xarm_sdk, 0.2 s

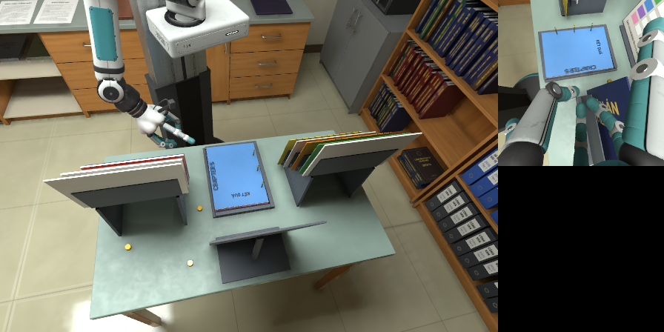R 376 -224 239, 36 47 -81, 17 -89 -43, 18, tips 0 -17 147, 113 -36 129, 10 14 146, -10 14 147, -112 -36 130. Base. Camera 990 -401 978, -43 37 -82, 56 83 8
arm.set_servo_cartesian([375.8, -224.2, 239.0, -151.8, -23.2, -1.3])
arm.set_gripper_position(99)
arm.move_thumb(0.0, -17.4, 146.6)
arm.move_index(112.8, -36.4, 129.3)
arm.move_middle(10.0, 14.2, 146.5)
arm.move_ring(-9.9, 13.8, 146.9)
arm.move_little(-112.2, -36.4, 129.7)
base.move(0.0, 0.0, 0.0)

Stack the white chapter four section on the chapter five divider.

arm.set_servo_cartesian([386.7, -252.7, 269.6, -159.6, -25.1, 7.9])
arm.set_gripper_position(97)
arm.move_thumb(0.0, -17.2, 146.6)
arm.move_index(112.0, -36.5, 129.8)
arm.move_middle(10.0, 14.4, 146.6)
arm.move_ring(-9.8, 13.5, 146.8)
arm.move_little(-112.8, -36.5, 129.8)
base.move(0.1, -0.1, 0.0)
